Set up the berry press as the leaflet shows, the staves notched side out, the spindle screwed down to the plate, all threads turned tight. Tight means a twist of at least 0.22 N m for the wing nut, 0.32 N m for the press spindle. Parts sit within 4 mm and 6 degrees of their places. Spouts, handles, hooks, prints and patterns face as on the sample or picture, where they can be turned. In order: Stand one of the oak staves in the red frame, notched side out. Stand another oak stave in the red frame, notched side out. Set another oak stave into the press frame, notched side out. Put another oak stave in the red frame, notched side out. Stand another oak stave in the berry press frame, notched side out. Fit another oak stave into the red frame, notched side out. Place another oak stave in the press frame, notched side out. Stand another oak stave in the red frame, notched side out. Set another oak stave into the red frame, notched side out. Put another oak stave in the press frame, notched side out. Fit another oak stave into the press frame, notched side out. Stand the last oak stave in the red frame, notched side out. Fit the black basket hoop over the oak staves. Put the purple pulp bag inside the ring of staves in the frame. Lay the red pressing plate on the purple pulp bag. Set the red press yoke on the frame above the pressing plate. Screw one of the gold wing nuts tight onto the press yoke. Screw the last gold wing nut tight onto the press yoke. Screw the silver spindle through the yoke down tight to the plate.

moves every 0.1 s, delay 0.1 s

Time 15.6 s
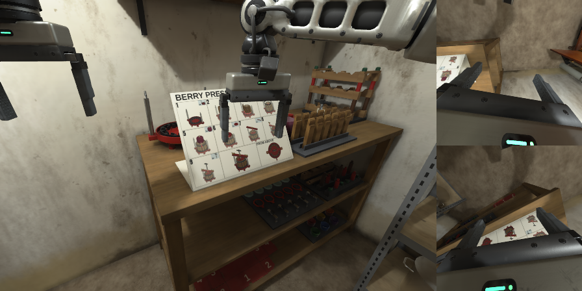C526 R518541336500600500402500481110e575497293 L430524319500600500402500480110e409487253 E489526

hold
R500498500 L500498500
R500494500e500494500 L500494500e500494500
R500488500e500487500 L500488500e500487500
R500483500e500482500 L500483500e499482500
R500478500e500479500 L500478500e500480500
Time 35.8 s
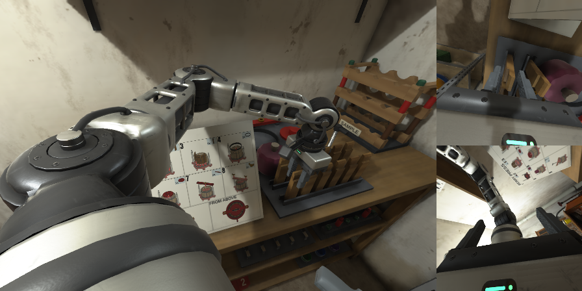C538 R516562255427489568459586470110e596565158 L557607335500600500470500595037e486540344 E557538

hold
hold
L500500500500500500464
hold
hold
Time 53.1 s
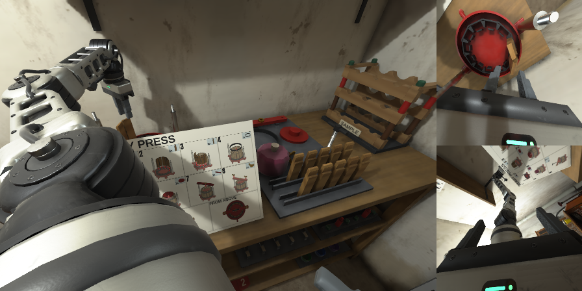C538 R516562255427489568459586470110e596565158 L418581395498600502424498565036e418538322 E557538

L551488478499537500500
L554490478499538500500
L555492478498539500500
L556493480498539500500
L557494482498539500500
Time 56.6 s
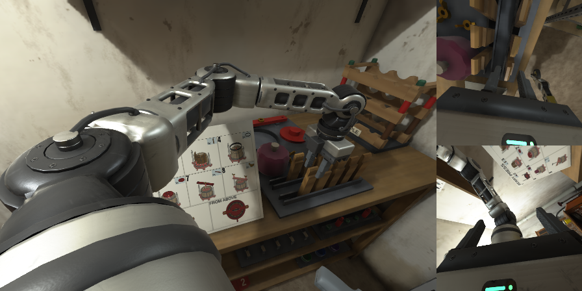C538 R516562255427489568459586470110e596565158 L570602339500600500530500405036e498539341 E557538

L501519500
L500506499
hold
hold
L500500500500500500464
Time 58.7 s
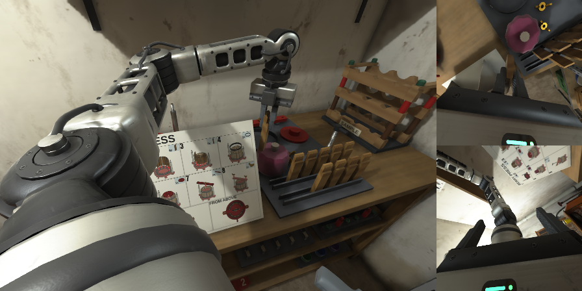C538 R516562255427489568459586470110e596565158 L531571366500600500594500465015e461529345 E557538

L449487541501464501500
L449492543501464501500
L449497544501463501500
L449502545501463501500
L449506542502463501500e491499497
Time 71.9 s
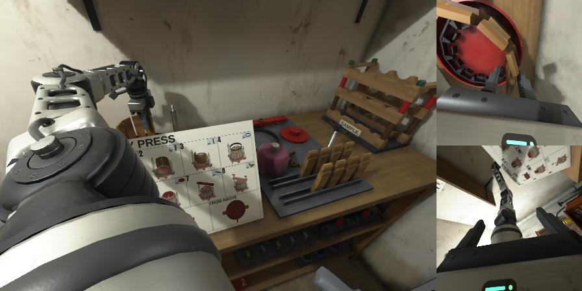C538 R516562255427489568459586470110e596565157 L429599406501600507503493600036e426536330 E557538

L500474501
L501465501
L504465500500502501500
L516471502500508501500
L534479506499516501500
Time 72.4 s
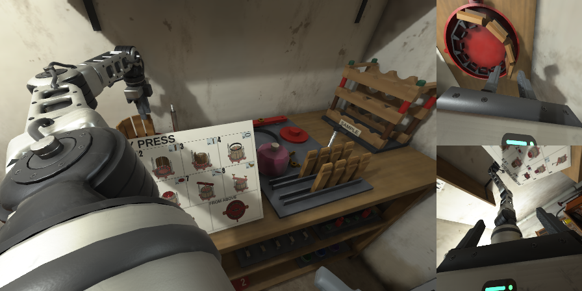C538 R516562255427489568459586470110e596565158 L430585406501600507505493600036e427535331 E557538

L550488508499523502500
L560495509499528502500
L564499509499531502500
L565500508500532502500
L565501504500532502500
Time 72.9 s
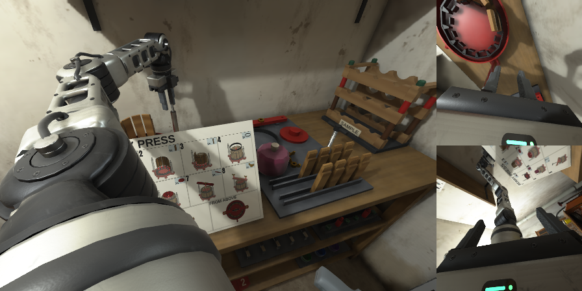C538 R516562255427489568459586470110e596565158 L459580410500600505551496586036e441532339 E557538

Re500500500 L565502499499533501500e532494512
L565503493499533501500
L564502488500533501500
L562504481500534501500
L560505475499534501500
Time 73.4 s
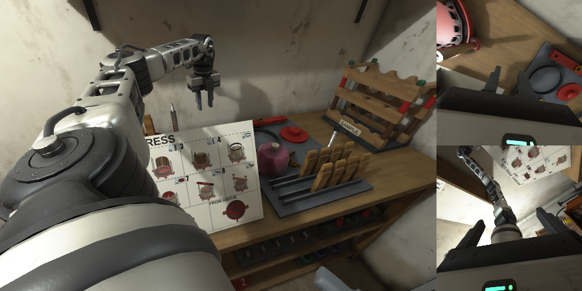C538 R516562255427489568459586470110e596565158 L494582407500600504592498540036e456530344 E557538

L558506470499533501500
L557506467499532501500
L555506465499531501500
L554506463499530500500e524498502
L553506462499529500500e527496501
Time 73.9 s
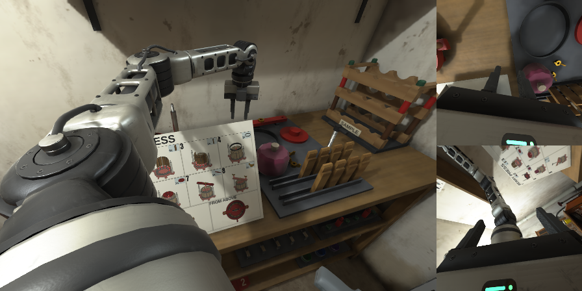C538 R516562255427489568459586470110e596565157 L525585390500600502598501479036e468531346 E557538

L552506462500528500500
L552506460500528500500
L551506459499527500500
L551506459499526500500
L550506459499526500500
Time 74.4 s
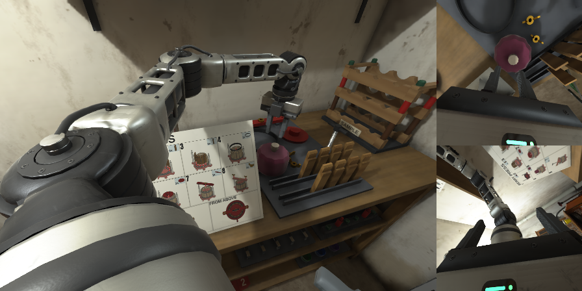C538 R516562255427489568459586470110e596565158 L553588368500600501574501433036e487531344 E557538

L550506459499526500500
L549506458500526500500
L544506462500523500500
L535504470500518500500
L523502481500511500500
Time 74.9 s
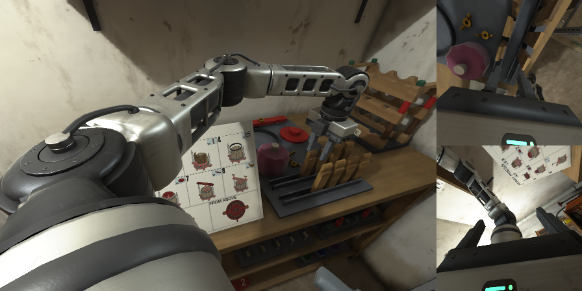C538 R516562255427489568459586470110e596565158 L578592346500600500537500407036e508533336 E557538

L510501492500505500500
hold
hold
hold
L500516500
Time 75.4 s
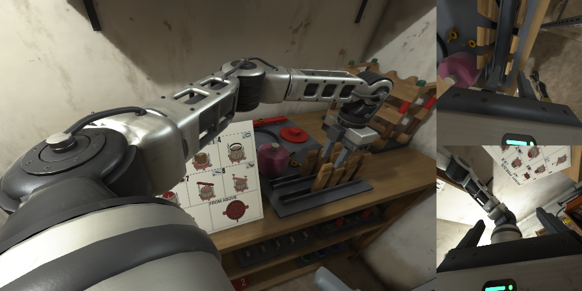C538 R516562255427489568459586470110e596565157 L583592343500600500530500404036e511533335 E557538

L499531501499500499500
L499538501
L499533501
L500520499
hold
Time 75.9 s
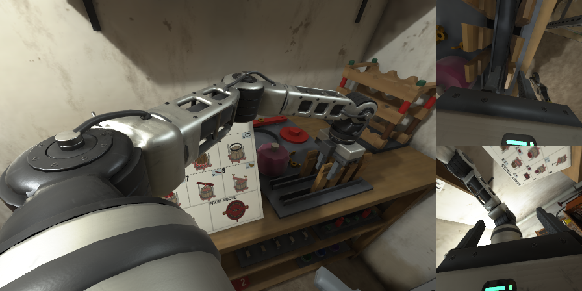C538 R516562255427489568459586470110e596565157 L582607343500600499530499405036e511541334 E557538

L500500500
hold
L500500500500499500464
hold
L500500500500500500500
hold
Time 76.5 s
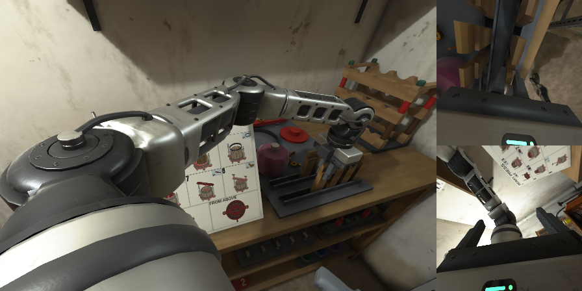C538 R516562255427489568459586470110e596565158 L582608343500600499530499405015e511541334 E557538

L500497500
L500485501
L498472501500499500500
L487465505500494500500
Re500500500 L474464510500489500500e473479515
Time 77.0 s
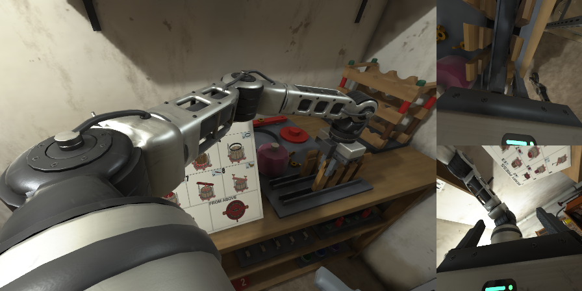C538 R516562255427489568459586470110e596565158 L581600343501600499532499405015e508536336 E557538

L461466515500483500500
L451470518500479500500
L447472520500477500500
L446474522499476501500
L446477524499476501500
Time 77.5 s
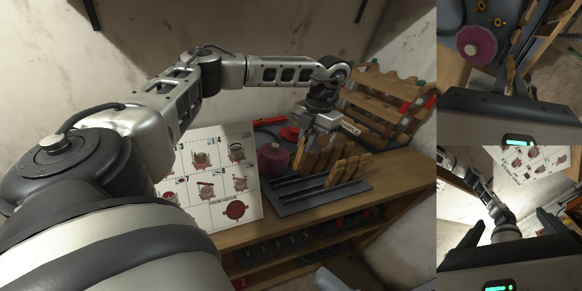C538 R516562255427489568459586470110e596565157 L558583353501600501563500422015e483528345 E557538

L446480527499476501500
L446485532500475501500
L448490536500475500500
L450496539500476500500
L452500542500477500500
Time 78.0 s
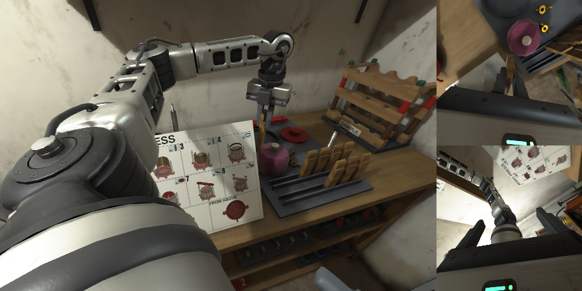C538 R516562255427489568459586470110e596565158 L529575370501600500591499458015e460528345 E557538

L455505544500477501500
L457509545500478501500
L456511545501478500500
L454511544501477500500e493501498
L451511539500476500500e494500498
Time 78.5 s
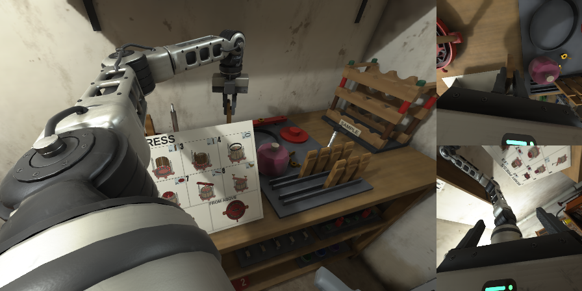C538 R516562255427489568459586470110e596565157 L505578393501600500600499500015e452530343 E557538

L448510533500475500500e493500498
L444508526501474500500
L440506518501473500500
L438505508501473500500
L437504500500473500500
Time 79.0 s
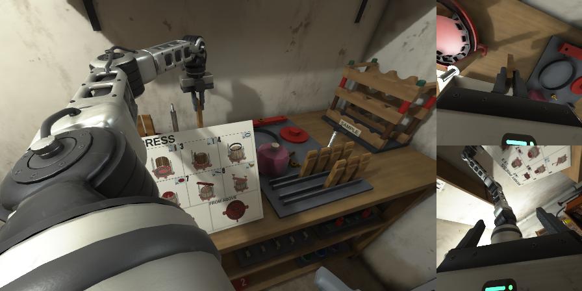C538 R516562255427489568459586470110e596565157 L475583408501600501588499547015e444532340 E557538

L437502495500473501500
L439502492500474500500
L446507492500478500500
L456512494500482500500
L474518497500489500500
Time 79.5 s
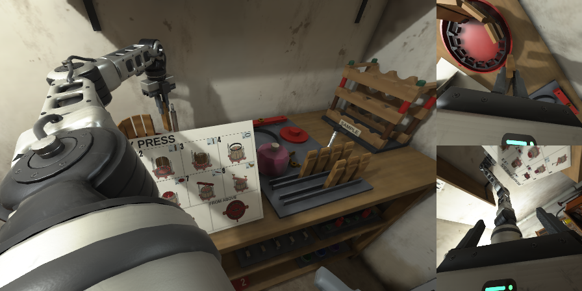C538 R516562255427489568459586470110e596565158 L443586405501600501558499581015e430534333 E557538

L490520498
L498513499500499501500
L500504500
hold
hold
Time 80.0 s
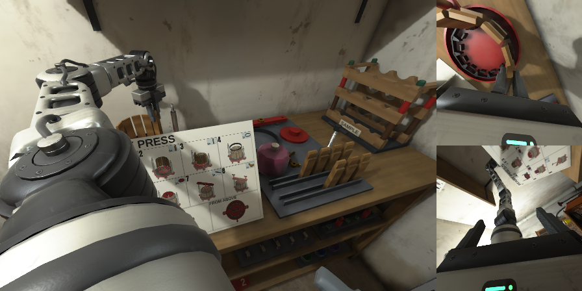C538 R516562255427489568459586470110e596565158 L438592404500600501552499585015e428535332 E557538

L501501500
L501503499499501499500
L501506499
L500509500
L500510500
L500510500
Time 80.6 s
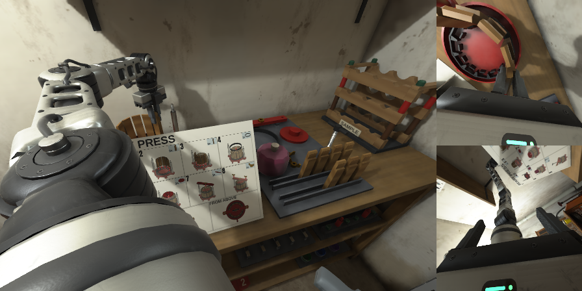C538 R516562255427489568459586470110e596565158 L438595404501600500553499585015e429535332 E557538

L500510500
L500509500
L500505499
L500502500
L500502500
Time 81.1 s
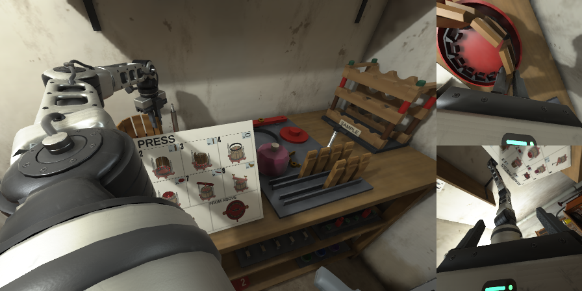C538 R516562255427489568459586470110e596565158 L438599404501600501553499585015e429535333 E557538

hold
L500502500500500500521
hold
hold
hold
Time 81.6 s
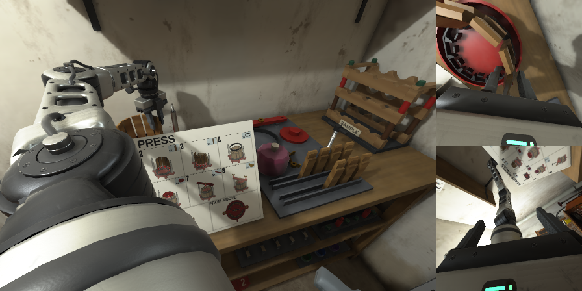C538 R516562255427489568459586470110e596565157 L438600404500600501553499585036e429535333 E557538

L500497500
L500484500
L500470500
L502465500
L506468501500503500500
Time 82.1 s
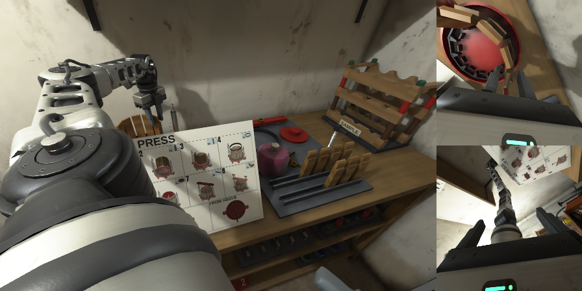C538 R516562255427489568459586470110e596565158 L439589404501600501553499585036e429534332 E557538

L520477504500511500500
L535486507500520500500
L549494510500529500500
L558501511500534501500
L562504507501535501500
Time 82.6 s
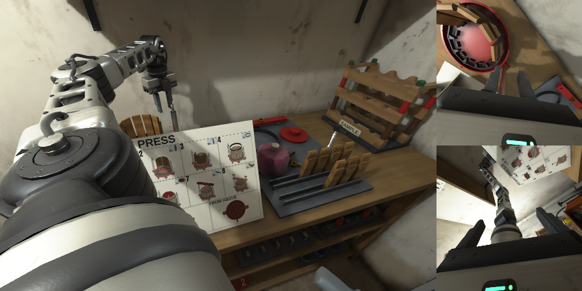C538 R516562255427489568459586470110e596565158 L456582408501600500578499562036e439533338 E557538

Re500500500 L563505502501534500500e528495512
L562505496500532500500
L562504492501530500500
L561506486500528500500
L560505482500527500500
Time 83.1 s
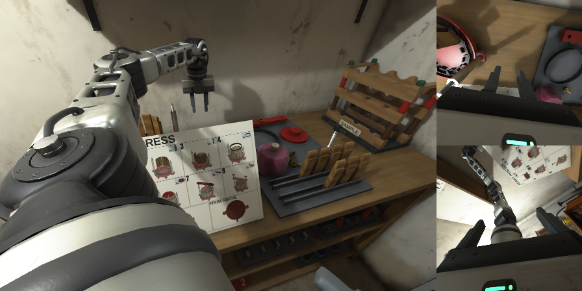C538 R516562255427489568459586470110e596565158 L489585406500600501600499506036e453531344 E557538

L559505479500526500500
L558505477500525500500
L557505475500525500500
L557505473500524500500
L556505471500524500500
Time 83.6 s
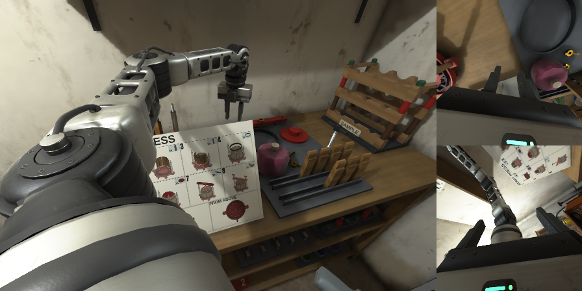C538 R516562255427489568459586470110e596565158 L521588394500600501591500459036e468532346 E557538

L555504470500523500500
L555504470500523500500e535497497
L555504469500523500500
L554504468500522500500
L553504467500522500500
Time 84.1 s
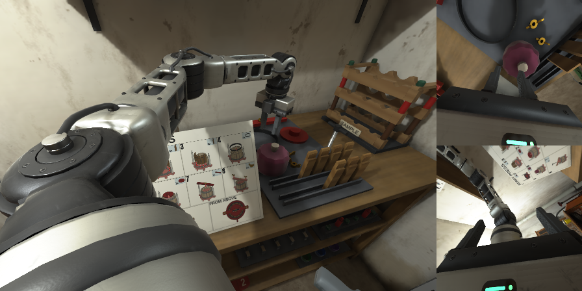C538 R516562255427489568459586470110e596565157 L551590377500600501565501424036e488532344 E557538

L552504467500522500500
L550504468500521500500
L542503473499517500500
L531502480500512500500
L516502490500507499500
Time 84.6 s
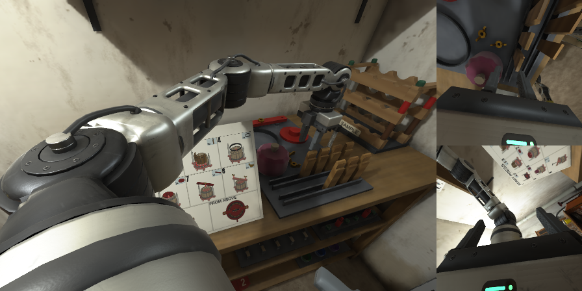C538 R516562255427489568459586470110e596565158 L576592361499600500533500406036e510533336 E557538

L505501497
hold
hold
L499515500500499500500
L499530500
